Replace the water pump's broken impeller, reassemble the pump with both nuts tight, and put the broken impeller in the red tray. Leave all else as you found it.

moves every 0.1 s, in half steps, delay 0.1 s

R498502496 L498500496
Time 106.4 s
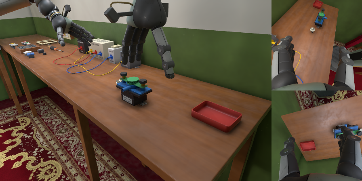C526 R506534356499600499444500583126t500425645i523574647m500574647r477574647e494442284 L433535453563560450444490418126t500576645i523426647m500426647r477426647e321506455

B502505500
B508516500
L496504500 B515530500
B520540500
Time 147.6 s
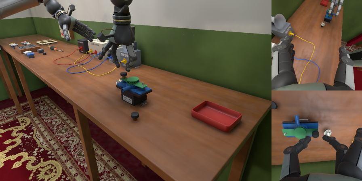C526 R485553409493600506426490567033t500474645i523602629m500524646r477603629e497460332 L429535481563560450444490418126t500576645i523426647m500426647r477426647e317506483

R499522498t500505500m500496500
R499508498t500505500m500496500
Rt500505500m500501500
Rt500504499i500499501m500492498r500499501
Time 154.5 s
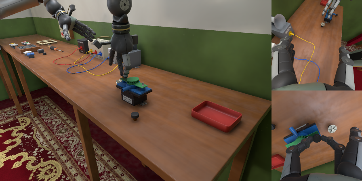C526 R485558408495600509452490587019t500481644i523592638m500518646r477594636e498460332 L429535481563560450444490418126t500576645i523426647m500426647r477426647e317506483

R499502498499398498500
R499502498499396498500i500494503r500497502
R499502498500396500500e471474530
R499502498500396500500i500495503r500497501
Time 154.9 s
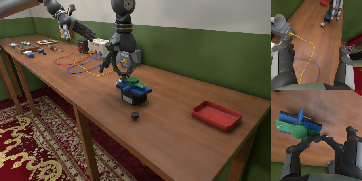C526 R486558408491600503405491530019t500481644i523584642m500518646r477588640e494456336 L429535481563560450444490418126t500576645i523426647m500426647r477426647e317506483

R497502499499398498500t500511496i500496502r500499500
R497502499499400498500r500499501
R497502499499398498500r500496502e476486530
R497502499499398498500t500512496i500499500r500496502e484496524
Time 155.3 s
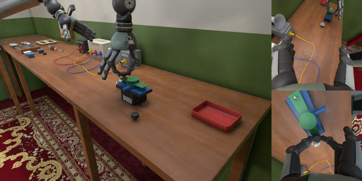C526 R486558409492600496412491454019t500481644i523579645m500518646r477586641e487450343 L429535481563560450444490418126t500576645i523426647m500426647r477426647e317506483

R497502497500396500500r500500499
R497502497500396500500r500499500e482492519
R497502497499398498500r500497501e485494515
R497502497499398498500r500495502e491498510
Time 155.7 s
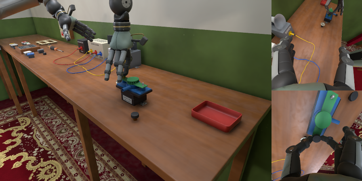C526 R486558409497600491470491405019t500480645i523578645m500517646r477583643e483448347 L429536481563560450444490418126t500576645i523426647m500426647r477426647e317506483

R497502497499398498500
R496502495500398500500e494492501
R496502495500396500500
R498502494499398498500e499492494
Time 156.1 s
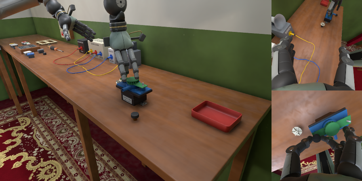C526 R485558409504600492545490411019t500480645i523578645m500518646r477579644e481447348 L429535481563560450444490418126t500576645i523426647m500426647r477426647e317506483

R498502494499398498500e502494490
R498502494500398500500e506498484
R498502494500400500500t500509497m500487496e507498482
R498502494499422498500t500503499m500495499
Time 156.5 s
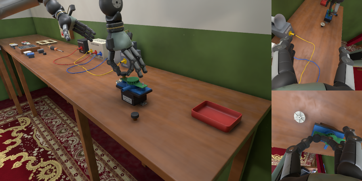C526 R485558409509600497595490469019t500481644i523578645m500518646r477579644e481445346 L429536481563560450444490418126t500576645i523426647m500426647r477426647e317506483

R498502494499448498500t500499500m500500499
R500500496500492500500m500500499
R501498497501532502500t500499500m500500499
R499498498503566501500t500498500
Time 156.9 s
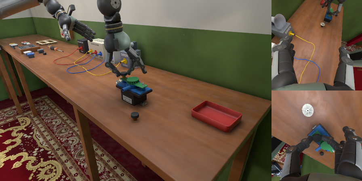C526 R485558409510599500599490505023t500480645i523578645m500520646r477579644e481444344 L429535481563560450444490418126t500576645i523426647m500426647r477426647e317506483

R499498498502592499500t500497500m500502500
R500498500500602500500t500495500m500504500
R500500500501602502500t500497500m500503500
R502500499501602502500t500498500i500510495r500510495
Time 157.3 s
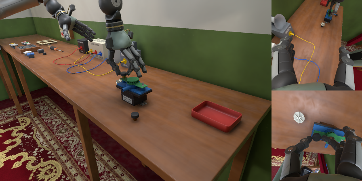C526 R485557409508600495584490446027t500477645i523578645m500522646r477579644e484448346 L429535481563560450444490418126t500576645i523426647m500426647r477426647e317506483

R501500497501602502500t500499500i500516491m500501500r500514492
R501502497502604499500t500499500i500516490r500514492
R501502497500602500500i500515490r500512492e517524499
R501502497501600502500t500499500r500510493
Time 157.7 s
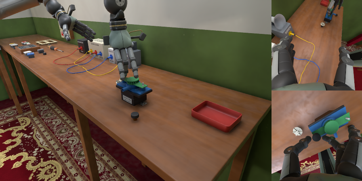C526 R485557409502600491521491403031t500475645i523591638m500524646r477591638e488455346 L429535481563560450444490418126t500576645i523426647m500426647r477426647e317506483

R501502497500602500500i500507495r500508494
R500502496500602500500r500505496e514516487
R501500497503600501500e510504483
R500500496503602501500i500502498m500501501r500501499
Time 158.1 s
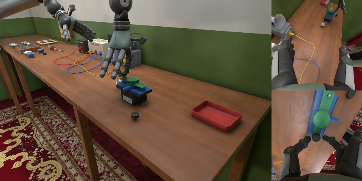C526 R485557409495600492447490416032t500474645i523601631m500524646r477602630e492460344 L429536481563560450444490418126t500576645i523426647m500426647r477426647e317506483

R500500496501604502500e519518479
R500502496501602502500e513506479
R498502496500600500500
R500500496500602500500r500502498
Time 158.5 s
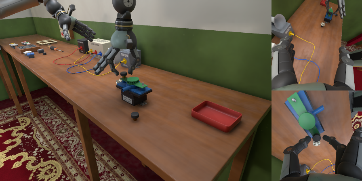C526 R485557409491600498403491477033t500474645i523601631m500525647r477601630e496462339 L429535481563560450444490418126t500576645i523426647m500426647r477426647e317506483

R500502496501602502500e517522475
R498502496503602501500e508506479
R498500496503602501500e504498483
R497500497501602502500
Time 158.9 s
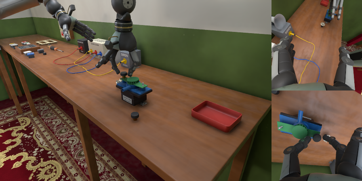C526 R486557408491600504410490543033t500474645i523601631m500525647r477601631e499466333 L429535481563560450444490418126t500576645i523426647m500426647r477426647e317506483

R498502496501602502500e508512492
R498506496501604502500e500498500
R498506496501602502500t500501500i500502498m500497500r500502498e495492504
R497504499500602500500t500505500m500494500e493488509
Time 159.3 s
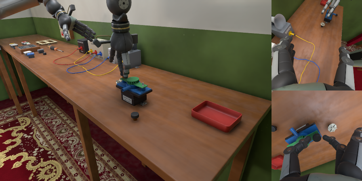C526 R485557408498600509475490596033t500474645i523601631m500525647r477601631e500467331 L429535481563560450444490418126t500576645i523426647m500426647r477426647e317506483

R497504499500594500500e491486515
R499502498502560499500t500505500i500502498m500494500r500502498
Rt500505500m500494500
Rt500505500m500499499
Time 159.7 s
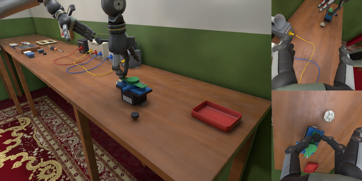C526 R485558409504600509538490592024t500478645i523600631m500520647r477600631e499465333 L429535481563560450444490418126t500576645i523426647m500426647r477426647e317506483

Rt500503499i500502498m500494497r500502498
R498502496500492500500t500507497i500499500m500486494r500499500
R499502498500458500500t500511495i500496503m500479491r500496503
R501500497498418501500i500494504m500479492r500494504e497486493
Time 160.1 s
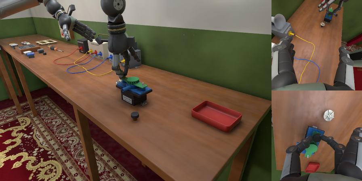C526 R485558408504599509537490592021t500480645i523599632m500519647r477599632e499465333 L429535481563560450444490418126t500576645i523426647m500426647r477426647e317506483

R500500496500400500500t500511496i500495503r500495503
R500500496500398500500i500497502r500497502
R501500497500396500500e489480505
R501500497499396498500r500501499
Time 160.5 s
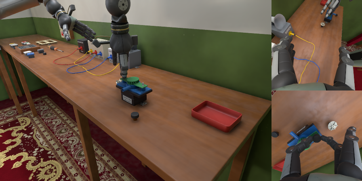C526 R485558408498600510480490597020t500481644i523589640m500518646r477589640e499463332 L429535481563560450444490418126t500576645i523426647m500426647r477426647e317506483

R499500498499396498500
R499502498499398498500e481476521
R499500498500400500500i500502499
R499500498500398500500
